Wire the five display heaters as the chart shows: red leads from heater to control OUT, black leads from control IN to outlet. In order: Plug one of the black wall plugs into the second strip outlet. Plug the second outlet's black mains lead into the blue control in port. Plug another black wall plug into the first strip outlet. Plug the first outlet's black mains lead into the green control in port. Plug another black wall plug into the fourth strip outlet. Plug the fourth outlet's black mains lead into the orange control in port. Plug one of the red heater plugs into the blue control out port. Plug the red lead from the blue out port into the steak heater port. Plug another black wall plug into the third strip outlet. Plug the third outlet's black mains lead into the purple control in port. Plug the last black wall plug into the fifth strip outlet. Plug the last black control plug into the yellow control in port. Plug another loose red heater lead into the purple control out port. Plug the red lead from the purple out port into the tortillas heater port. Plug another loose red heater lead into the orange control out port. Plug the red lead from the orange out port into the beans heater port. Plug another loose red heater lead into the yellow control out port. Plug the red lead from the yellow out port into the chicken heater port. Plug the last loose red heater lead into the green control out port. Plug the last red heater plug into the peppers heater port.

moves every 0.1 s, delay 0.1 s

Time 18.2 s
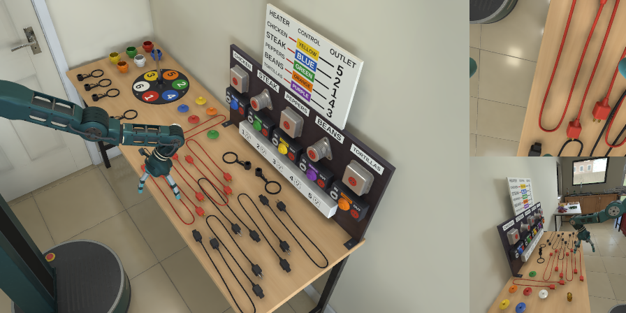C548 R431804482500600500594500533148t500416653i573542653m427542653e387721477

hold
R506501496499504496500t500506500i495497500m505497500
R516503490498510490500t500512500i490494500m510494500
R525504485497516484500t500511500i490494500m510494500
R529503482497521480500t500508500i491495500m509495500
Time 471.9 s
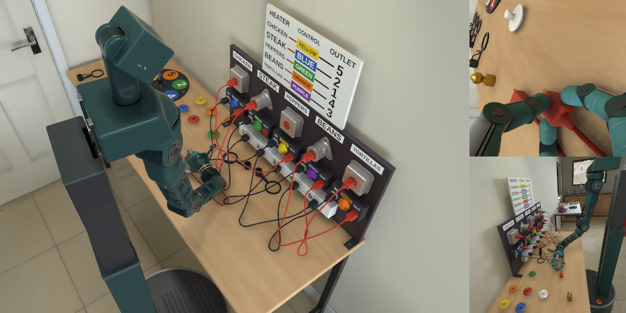C548 R450828539454551572527586456019t500494653i520511652m479512652e457776442

R501498500t500507496i492495497m508496497
R500493500t500507496i491495496m508495496
R500487500t500507497i491495496m510495496
R500483500t500507496i490494495m511494495
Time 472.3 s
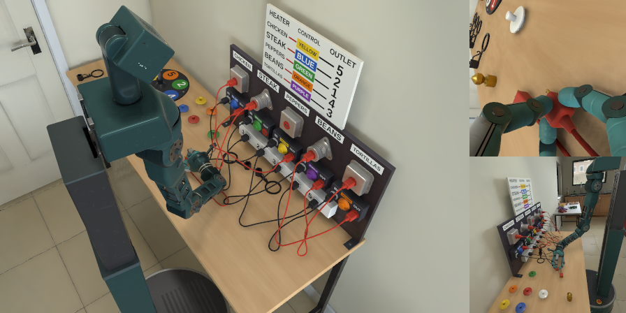C548 R451827539454552572527585456015t500496651i518511652m480512652e456776441

R500488500t500507496i489493495m512493495
R500496499t500508496i488493494
Rt500508496i487492494m514492494
Rt500508495i486492493m515492493
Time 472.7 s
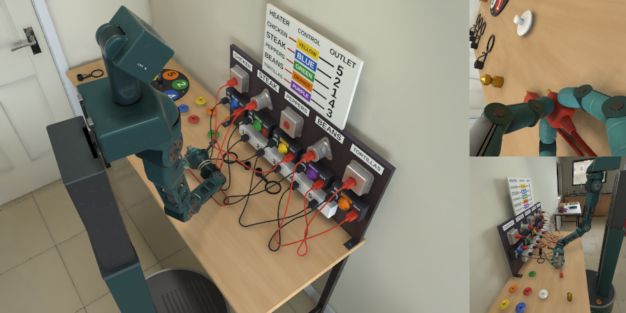C548 R451823539454552572528586456014t500498651i518510652m480512652e455777438

R499498499501500500500t500509495i485491492m516491492
R493488493503503502500t500510494i484491491m517490491
R486476486506506503500i483490491m518490491
R481467479505509504500t500511493i482490490m519489490
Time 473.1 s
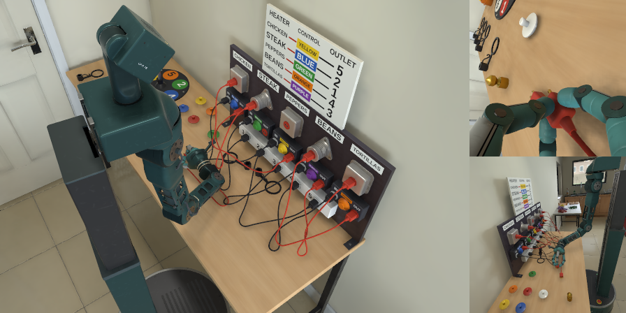C548 R448818537456548576524588459013t500499650i518510651m480511652e451777431

R480462476503511503500i481489489m520489489
R485464479500512501500t500512492i480489488m521488488
R492467485496513499500i479488488m522488488
R501469491495514497500t500513492i478488487m523487487
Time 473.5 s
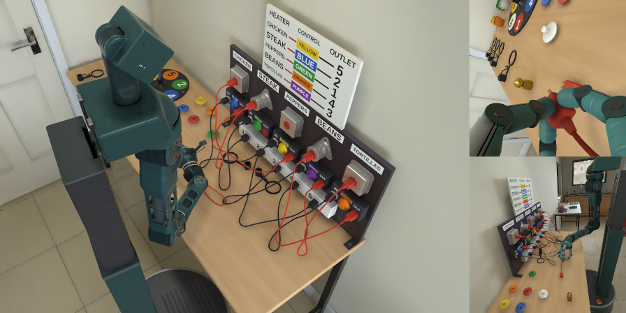C548 R442803528470548582515588454012t500499650i517510651m480511652e444776411

R510468493497517497500t500513491i477487486m524487486
R520465494500520497500t500514491i476487485m525486485
R525463494501521498500
R522472495502516499500t500515490i474486484m527485483
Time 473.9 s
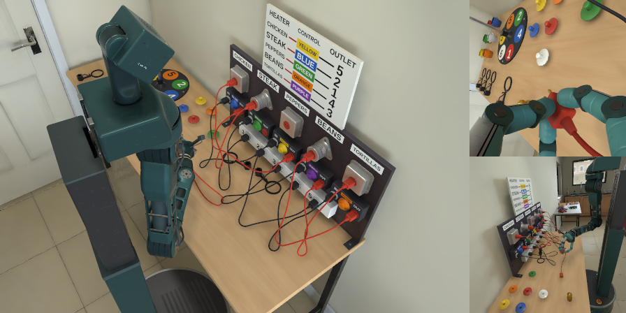C548 R450788525495551586506586449012t500500649i517510651m481511652e446774401

R516482497502510499500t500516489i473485483m528485482
R512488498502507499500
R510488498502506500500
R509490498502506500500
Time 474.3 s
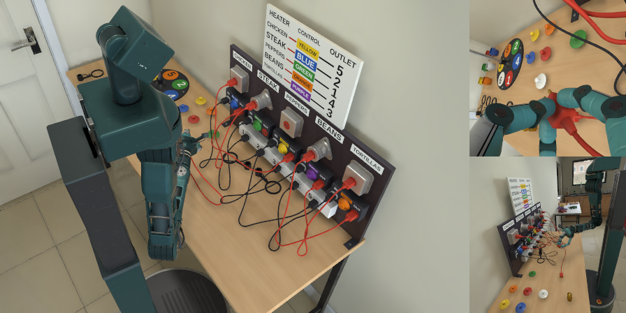C548 R455783524505549587501587451011t500500649i517510651m481511651e446773399

R506494498
hold
hold
hold
R516497497500508500500i473486483m528485482
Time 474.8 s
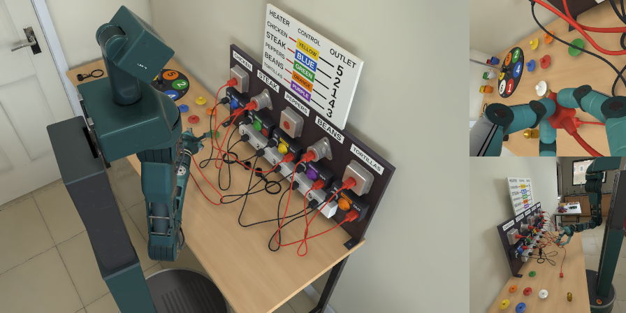C548 R457780523508548588499588452011t500500649i517510651m481511651e446773399

R532493492500516500500i473486483m528485482
R544490486501522499500i473486483m528485482
R550488482502525499500t500515490i473486483m528485482
R553487479503527500500i473486483m529485482
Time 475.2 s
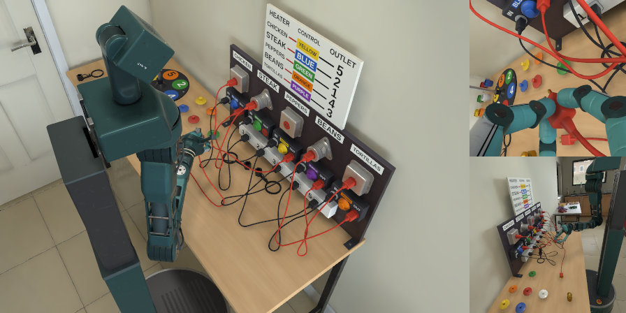C548 R469778520525547584490588454011t500500649i517510651m481511651e446772398

R553490479503528500500i473486483m529485482
R554495484504529500500i473486483m529485482
R554503493504529500500i473486482m529485481
R550513511503525500500i473486482m529485481
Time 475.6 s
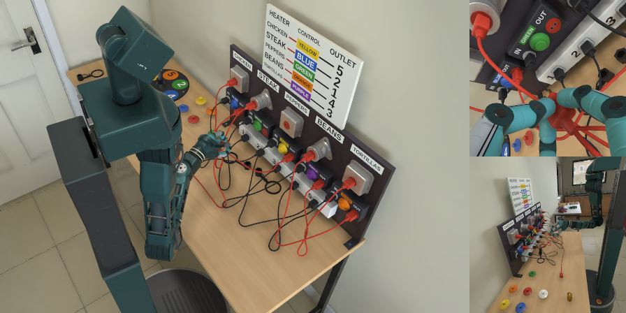C548 R493774512556544570473590466011t500500649i517510651m481511651e444773401

R544521528502520501500i473486482m529485481
R538523541500514501500i472486482m529485481
R533521545499509500500i472486482m529485481
R526516539499506500500t500517489i474485483m527484483
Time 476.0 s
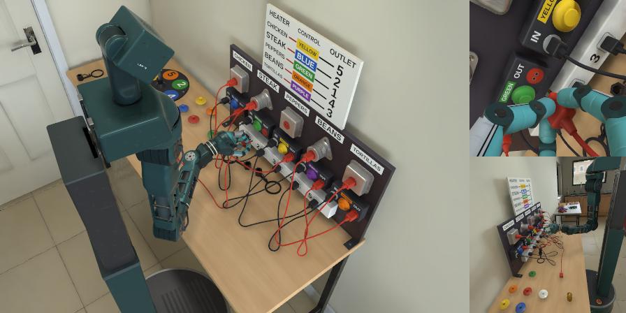C548 R514782523575542551464591479011t500500649i517510651m481511651e449777429

R519510530499504501500
R510504516
R503501505
hold
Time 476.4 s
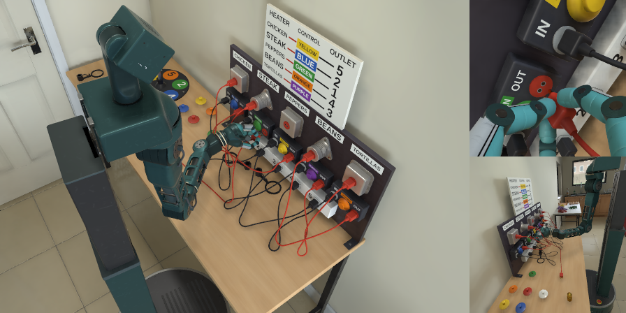C548 R521786533577543547462590480012t500500649i517510651m481511651e452777439

hold
hold
R500500501
hold
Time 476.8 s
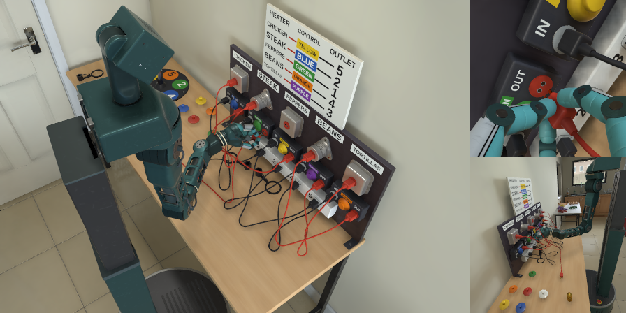C548 R521786533577543547462590479012t500501649i517510651m481511651e452777439

hold
R503499502499499500500
R506498504498498500500
R507498505498499500500
